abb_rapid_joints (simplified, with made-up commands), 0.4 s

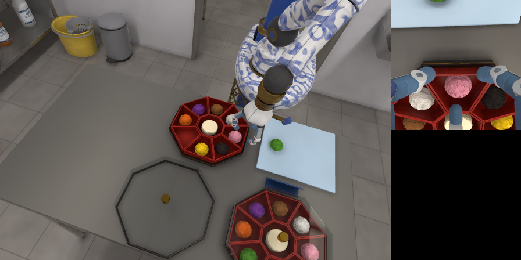R joints -50 28 -59 126 31 41 3, 417 -21 69, 1 -7 -100, 84 -54 5, 59, tips 0 -37 147, 32 19 147, -32 19 147. Torso joints 534. Base. Camera 937 -99 757, -55 -11 -83, -30 95 7
MoveAbsJ [-49.8,28.2,-58.9,126.5,30.8,41.3,3.2], v10, fine, tool0;
g_MoveTo 58.5;
Set_thumb [0.0,-37.1,146.9];
Set_index [32.3,18.6,146.7];
Set_middle [-32.5,18.7,146.8];
Set_torso [534.5];
Set_base [0.0,0.0,0.0];

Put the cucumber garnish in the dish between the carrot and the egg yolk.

MoveAbsJ [-63.0,27.9,-59.3,127.2,34.8,42.7,16.6], v300, fine, tool0;
g_MoveTo 59.2;
Set_thumb [0.0,-37.3,146.9];
Set_index [32.6,18.9,146.6];
Set_middle [-32.8,19.0,146.7];
